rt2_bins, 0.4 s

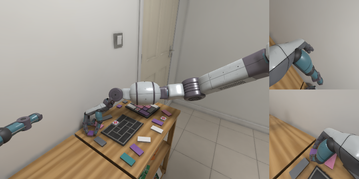R 861 -108 30, -9 56 -82, 99 15 0, 15, tips 22 31 153, 24 80 155, 9 54 86. L 815 227 384, 36 -93 -9, -93 -37 8, 119, tips 21 13 152, 30 -130 154, 6 -130 154. Camera 455 361 596, 27 -85 -46, -95 -31 2

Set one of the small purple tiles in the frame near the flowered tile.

0 92 104 148 128 129 95 254 128 128 128 128 128 128 128 128 128 128 128 128 128 128 128 0 128 128 128 128 128 128 128 128 128
